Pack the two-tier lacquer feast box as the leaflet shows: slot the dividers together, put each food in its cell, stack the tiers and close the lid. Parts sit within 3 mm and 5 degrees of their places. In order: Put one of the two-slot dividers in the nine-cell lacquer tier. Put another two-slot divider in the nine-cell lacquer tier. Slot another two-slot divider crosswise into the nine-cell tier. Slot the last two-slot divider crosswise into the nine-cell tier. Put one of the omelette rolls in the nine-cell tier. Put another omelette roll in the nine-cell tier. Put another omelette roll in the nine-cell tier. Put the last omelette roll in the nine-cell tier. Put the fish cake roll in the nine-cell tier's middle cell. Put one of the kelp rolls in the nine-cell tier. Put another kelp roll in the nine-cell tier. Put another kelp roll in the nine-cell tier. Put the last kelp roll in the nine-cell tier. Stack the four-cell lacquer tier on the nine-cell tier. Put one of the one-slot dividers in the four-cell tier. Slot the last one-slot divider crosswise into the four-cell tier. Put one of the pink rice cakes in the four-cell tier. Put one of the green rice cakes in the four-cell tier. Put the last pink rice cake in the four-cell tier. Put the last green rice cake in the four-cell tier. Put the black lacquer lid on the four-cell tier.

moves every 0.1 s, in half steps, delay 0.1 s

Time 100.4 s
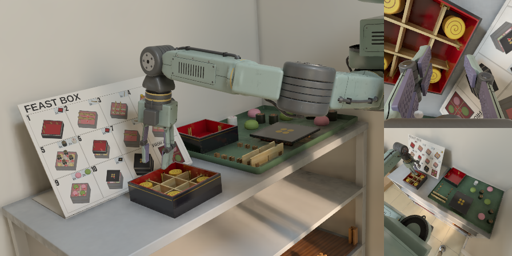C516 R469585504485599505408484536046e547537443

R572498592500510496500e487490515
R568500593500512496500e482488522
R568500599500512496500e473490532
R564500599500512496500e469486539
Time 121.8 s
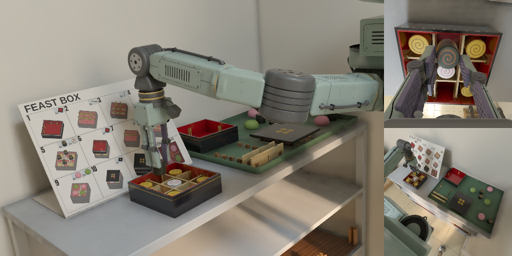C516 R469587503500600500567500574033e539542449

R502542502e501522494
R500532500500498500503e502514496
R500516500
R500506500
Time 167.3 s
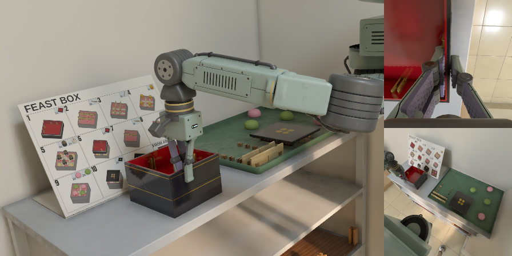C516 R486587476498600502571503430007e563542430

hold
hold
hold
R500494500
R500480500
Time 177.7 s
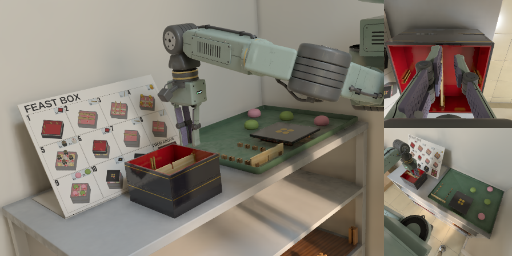C516 R493575506499600500571500430017e552530440

R598508564e508490497
R595510562502502498500e504490502
R597512562e500488506
R595516562e493488513
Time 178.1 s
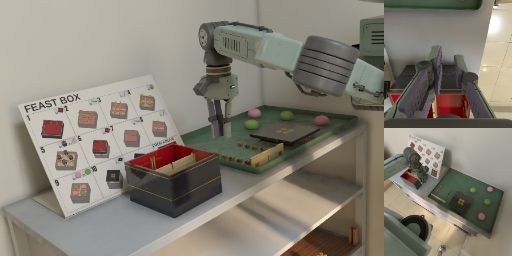C516 R513577519499600500570500429017e555528439

R595524562e485488517
R589534559500502498500e478492522
R574546548e474500522
R551556534e475510516
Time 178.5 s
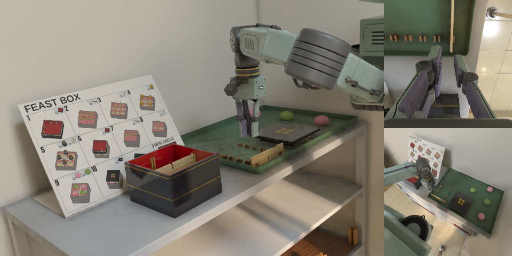C516 R532583531499600499570500428017e552525443

R530554520e483514507
R513544509e490512501
R502526502
R500510500
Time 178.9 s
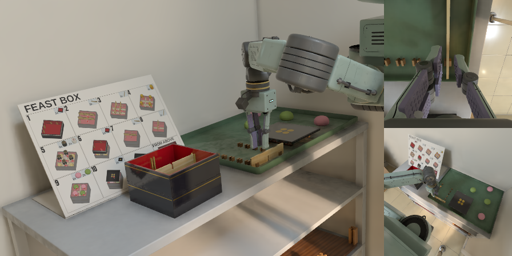C516 R537593535500600499570500428017e548526446

hold
hold
R498516500502500500500
R498530498502502500500
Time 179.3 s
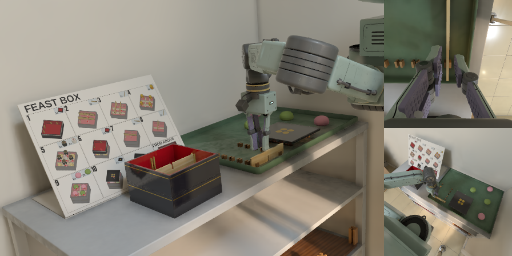C516 R537593535500600500570500428017e548527445

R498536498
R500528500
R500518500
hold
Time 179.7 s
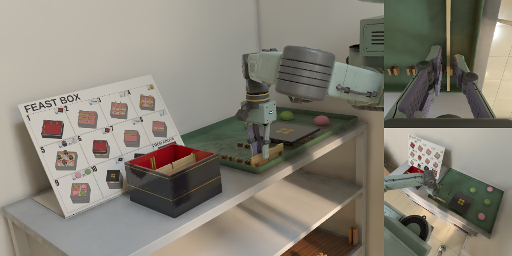C516 R537600535500600500569500428017e547531445

R500500500
R500500500500500500483
R500500500
hold
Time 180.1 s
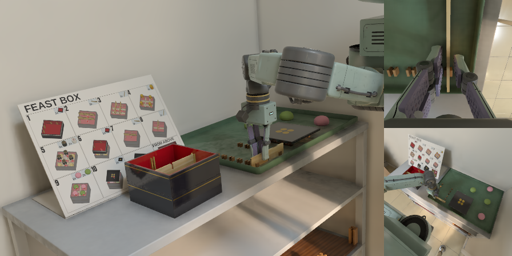C516 R537600535500600500569500428014e547531445

hold
hold
hold
hold
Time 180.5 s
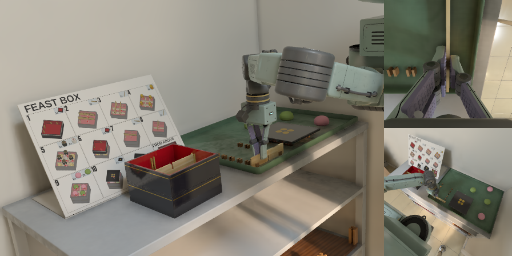C516 R537600535500600500569500428003e547531445

hold
hold
hold
R500486500
R500472500e508484499
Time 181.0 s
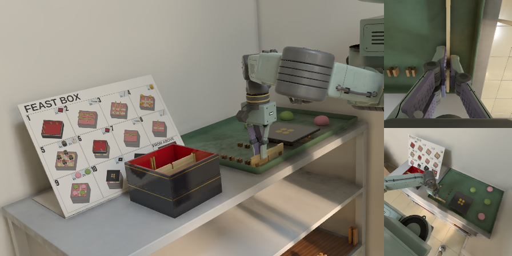C516 R537600535500600500569500428003e547531445

R500458500e510478499
R498450498500496500500e512478499
R489446491500484500500e518476495
R476446482500470500500e517490491
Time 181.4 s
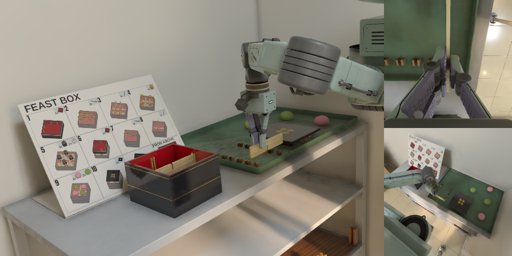C516 R537591534500600501571501429003e549527445

R466452473498460500500e511508487
R457462467498458500500
R453470464498460500500
R451472460496460500500
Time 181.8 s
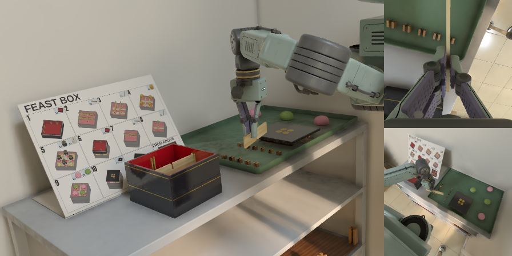C516 R529582529500600500587500451003e552527442

R451474460496460502500e523478492
R449476460496460502500e522476494
R449478460498460500500e518480497
R449480460498460500500e514482499
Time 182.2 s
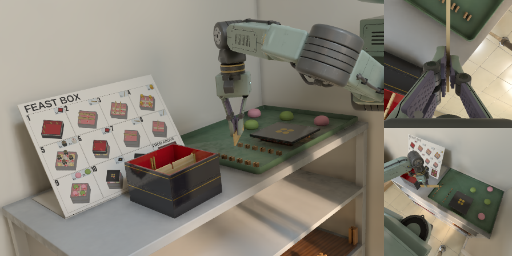C516 R519576520499600498598500478003e557523440

R448482458498460502500e508494497
R450482458496460502500e496514496
R451482460498460500500e492514499
R449482460498460500500e496498504
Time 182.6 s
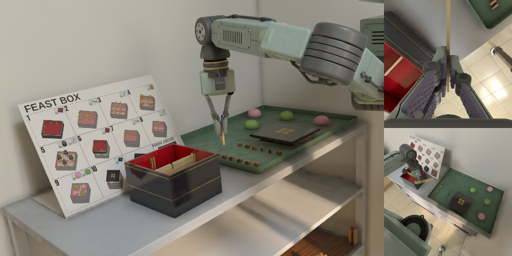C516 R508572511500600496600500508003e558522439

R449484460496462500500e499486508
R449484460496460500500e497486510
R449484460498460500500e491496509
R448486458498460500500e489502507
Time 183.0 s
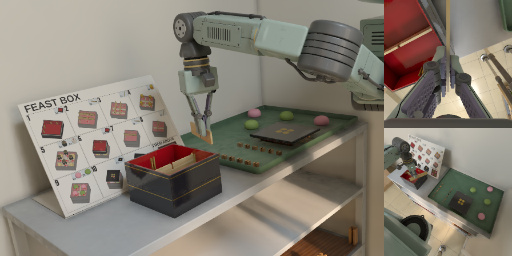C516 R497569503502600495593500536003e557521441

R448490458498462500500e483510507
R446492458496460500500e481512510
R451502462498460500500e481508512
R457514467498464500500e487506509
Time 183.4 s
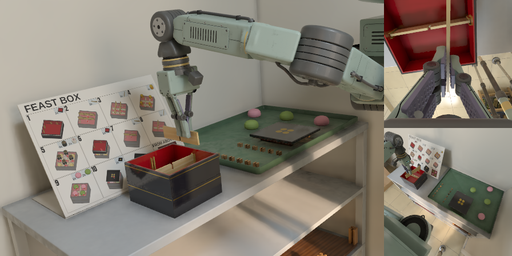C516 R486567494504600495579500561003e554523442

R474524480498478500500e492508503
R491526493e496510498
R500516500
hold
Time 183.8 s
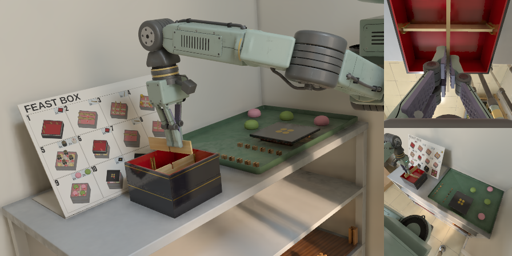C516 R482571491505600494570500571003e552525443

R500500500
hold
R500502500
R500506500
R500510500
R500514500
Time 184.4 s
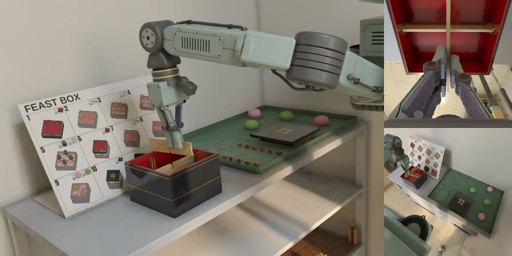C516 R482572490505600494570500571003e552525443

R500516500
R498512502
R496508504502500500500
R498512502506500505500
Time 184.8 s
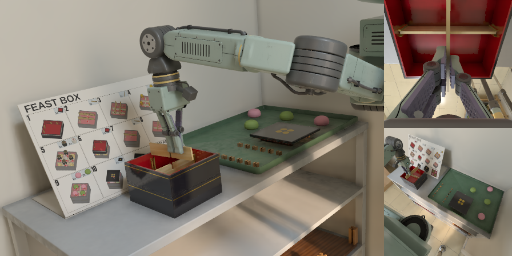C516 R482575491505600494570500571003e551527442

R500520500511500511500
R500526498509500509500
R500528500e507512489
R500534502e500510496
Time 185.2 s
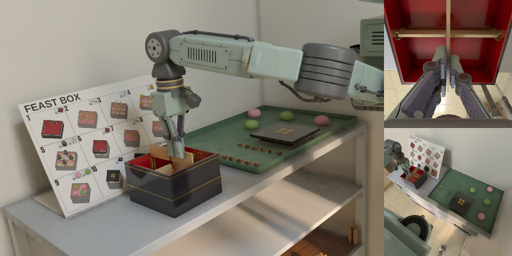C516 R482578490500600500570500571003e554530439

R500536502e498514496
R498536500e498516496
R498528500
R500518500
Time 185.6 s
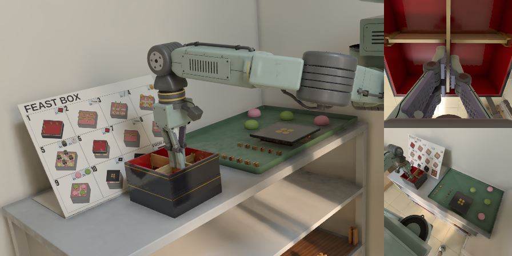C516 R482585490500600500570500571003e555533438

hold
hold
R500502500500500500510
R500502500500500500508
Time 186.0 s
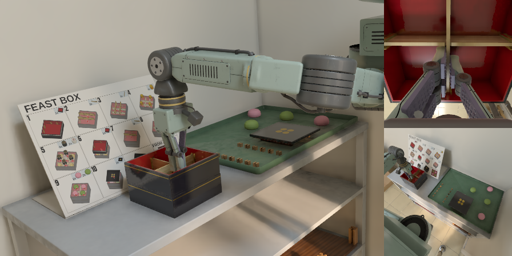C516 R482587490500600500570500571003e554534437

hold
hold
R500496500
R500486500
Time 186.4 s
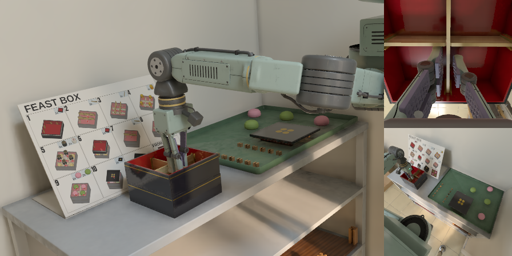C516 R482587490500600500570500571014e554534437

R500474500
R500462500
R504456506500502500540
R526456528500514500540e506474505
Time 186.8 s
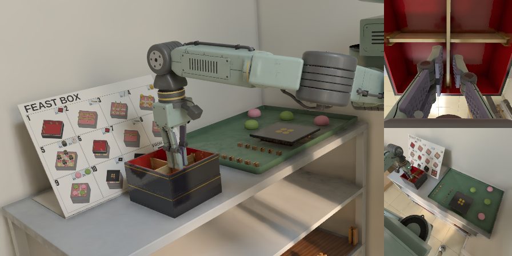C516 R482583490500600500570500571014e555532438

R553462554500526500540e508474503
R570478570500534500540e506484501
R579492580500536498536e500494502
R581502582500536498500e495496506
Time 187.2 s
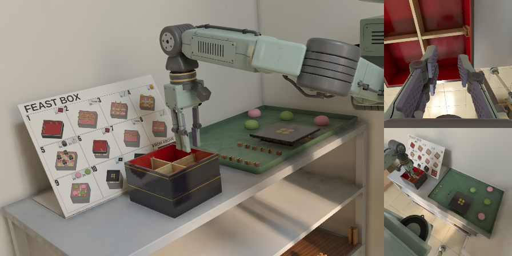C516 R491575500499600500581501559033e556528438

R583506585502536498500e489498509
R583508585502536498500e481500514
R581508584502538498500e474500522
R581508584500538500500e470498527
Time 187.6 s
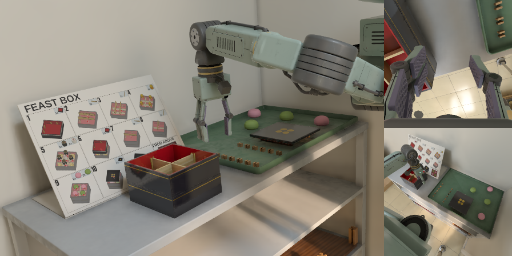C516 R508576517500600500593500537060e554527440

R583508585500538500500e463496535
R581508584502536498500e459494541
R581508586502536498500e454490552
R581508584502536498500e451492560
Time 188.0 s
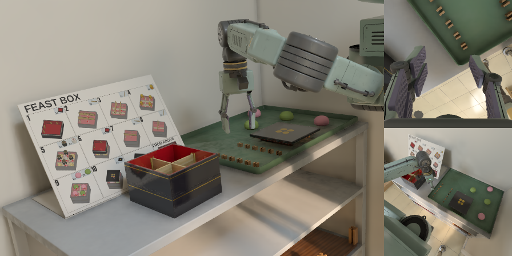C516 R525577535499600499599501510060e547526448

R581508582502536498500e451490566
R579508582502536498500e452486576
R581508586500536500500e440502595
R583508585500536500500e433522610
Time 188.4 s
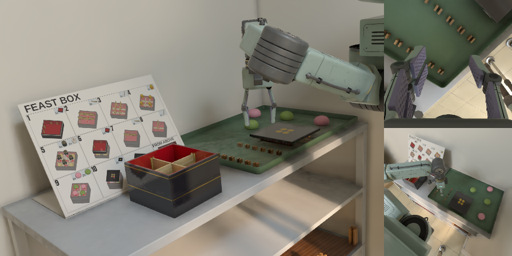C516 R541579552500600500599500484060e537522462

R583510585502536498500e443516615
R581508584502536498500e462496618
R579508582502536500500e474492621
R581508584502536500500e471522637
